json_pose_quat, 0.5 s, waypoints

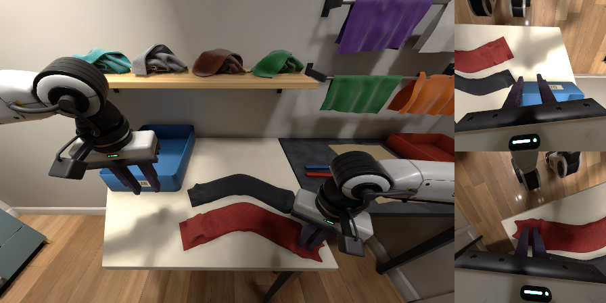R 325 -208 16, 0 0 -100, 48 88 0, 10. L 408 206 141, 16 3 -99, -16 99 0, 36. Base. Head 0 38. Camera 156 0 452, 79 0 -61, 0 -100 0
{"right": {"position": [0.325, -0.208, 0.016], "rotation": [0.002, 0.249, 0.969, -0.001], "gripper": 0.010}, "left": {"position": [0.408, 0.206, 0.141], "rotation": [0.084, -0.081, 0.993, 0.009], "gripper": 0.036}, "base": [0.000, 0.000, 0.000], "head": [-0.002, 0.659]}

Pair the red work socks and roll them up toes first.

{"right": {"position": [0.324, -0.209, 0.013], "rotation": [0.000, 0.248, 0.969, -0.003], "gripper": 0.000}}
